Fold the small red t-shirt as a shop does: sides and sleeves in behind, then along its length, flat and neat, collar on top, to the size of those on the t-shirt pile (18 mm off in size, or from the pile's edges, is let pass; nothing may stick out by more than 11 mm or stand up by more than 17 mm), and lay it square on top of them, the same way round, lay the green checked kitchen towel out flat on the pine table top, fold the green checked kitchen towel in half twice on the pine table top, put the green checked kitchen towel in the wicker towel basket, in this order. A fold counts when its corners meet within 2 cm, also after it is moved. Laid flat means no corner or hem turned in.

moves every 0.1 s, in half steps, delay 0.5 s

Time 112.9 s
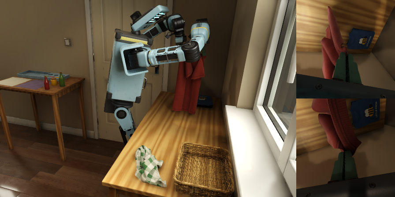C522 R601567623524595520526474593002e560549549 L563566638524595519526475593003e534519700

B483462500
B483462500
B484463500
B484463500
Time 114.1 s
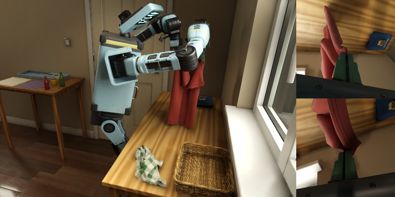C522 R587567572524595520526474593002e546549498 L549566587524595519526474593003e519519649

B492483499
B493486500
B495489500
B497493500
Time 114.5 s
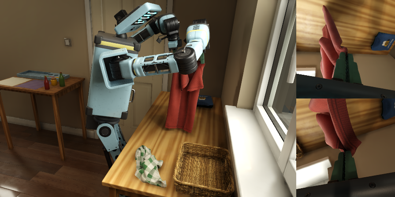C522 R583567558524595520526474593002e542550485 L545566572524595519526474593003e516519637

hold
hold
hold
hold
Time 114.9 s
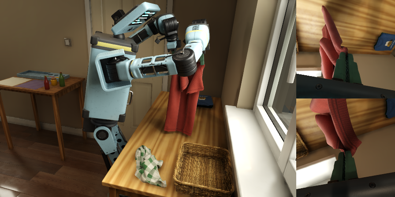C522 R581567551524595520526474593002e540549478 L543566566524595519526474593003e514519630

hold
hold
hold
hold
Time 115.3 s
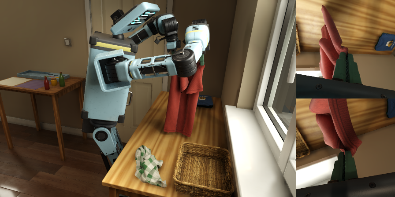C522 R581567551524595520526474593002e540550478 L543566565524595519526474593003e514519629

hold
hold
hold
hold
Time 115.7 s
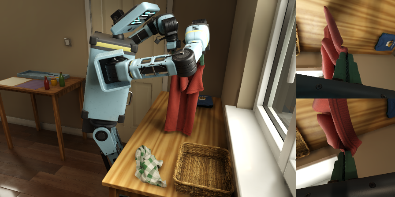C522 R580567550524595520526474593002e540549478 L543566565524595519526474593003e514519629

hold
hold
hold
hold
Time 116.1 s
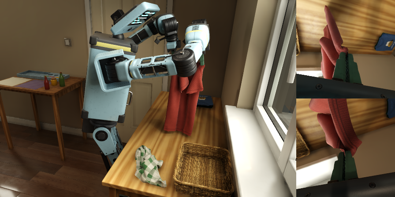C522 R580567550524595520526474593002e540549478 L543566565524595519526474593003e514519629

hold
hold
hold
hold
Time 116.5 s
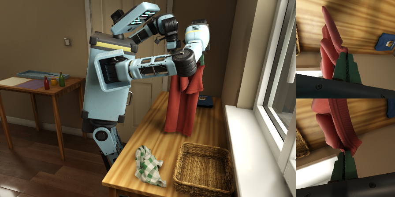C522 R580567550524595520526474593002e540549478 L543566565524595519526474593003e514519629

hold
hold
hold
hold
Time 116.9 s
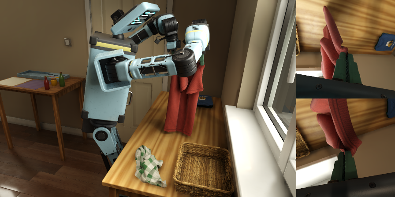C522 R580567550524595520526474593002e540549478 L543566565524595519526474593003e514519629

hold
hold
hold
R506500489496500501500 L506500489496500501500
R513500478490500503500 L513500478490500503500
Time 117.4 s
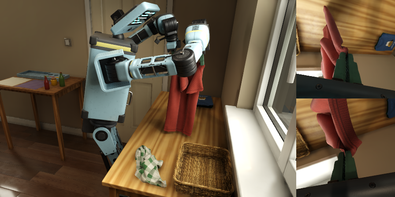C522 R580567550524595520526474593002e540549478 L543566565524595519526474593003e514519629

R519500473485500505500e497480505 L519500470487500503500
R522500468484500503500e493470501 L522500465484500503500
R524498464484500503500e490466501 L523500462484500503500
R526500459483500504500e491468502 L526500459483500504500
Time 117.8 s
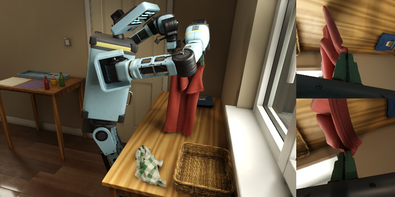C522 R581567550523595519526475593002e540549478 L543566565524595519526475593003e514520629

R526498459483500504500e491468505 L527498458483500504500
R527502461485500505500e494476505 L529502460485500505500
R528496462486500502500e494478508 L526498459486500502500
R524500464484500503500e496480511 L523500462485500505500
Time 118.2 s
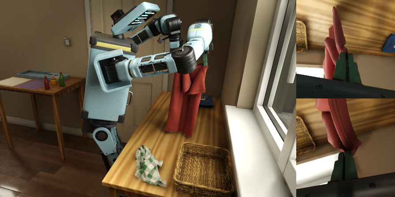C522 R586567542520598508527487595002e539544478 L548566557520598508527487596003e516523626

R521498469487500503500e495480510 L519498467487500503500
R518500474490500503500e498486510 L518500474489500502500
R513496481493500501500 L513496481
R508500491 L509500489496500501500
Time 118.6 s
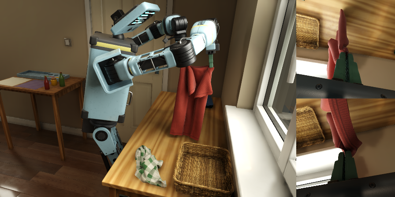C522 R592567533517599496527499596002e537538480 L554566548517598496527499596003e518527620

R505506503 L504506502
R506512516 L506512516500500500500
R509520532 L509520532
R511526541503500500500 L511526543503500500500
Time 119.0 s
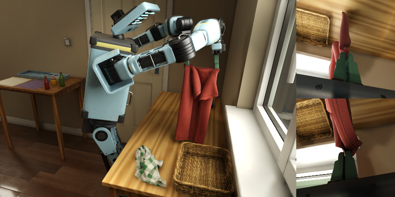C522 R595567528515598489527507596002e537535482 L557565542515598488527507596003e518529616

R512530545504500499500 L512530545504500499500
R512532545504500499500 L514532544504500499500
R511532543504500499500 L511532543504500499500
R510532542506500498500 L510532542504500499500e504506536
